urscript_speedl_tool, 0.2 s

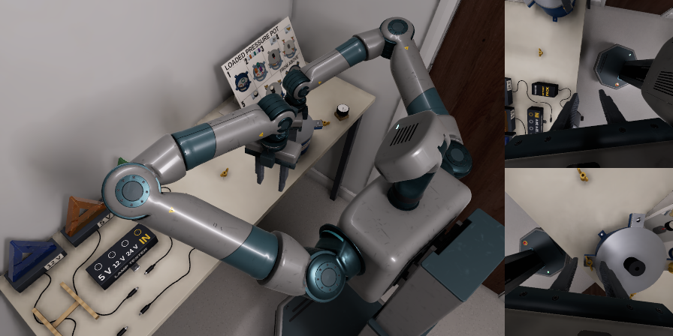R 128 1051 909, 0 100 0, 2 0 100, 54. L 44 861 597, 0 100 0, 91 0 -40, 50. Base. Camera 1189, -1 80 60, 100 1 0

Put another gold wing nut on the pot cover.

speedl(in_tool([0.162, -0.032, 0.020, 0.01, 0.00, -0.63]), a=5) # right
rq_move(147) # right
speedl(in_tool([0.000, 0.000, 0.000, 0.00, 0.00, 0.00]), a=5) # left
rq_move(155) # left
set_base([0.000, 0.000, 0.00])
